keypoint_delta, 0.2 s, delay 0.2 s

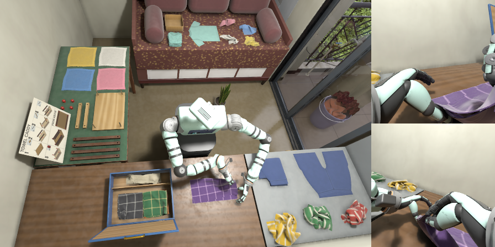R 482 1485 300, 59 78 -20, 5 -29 -96, 0, tips 12 34 104, 19 44 105, 3 44 105. L 518 1550 212, -73 63 -28, -11 30 95, 74, tips 13 5 104, 18 -79 105, 4 -84 105. Base. Camera 1580, 8 89 45, 100 -9 0

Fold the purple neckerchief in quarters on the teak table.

R500500500t502514494i498491496m500495498 L497500506506498482496503518t500490500i500510500m500509500
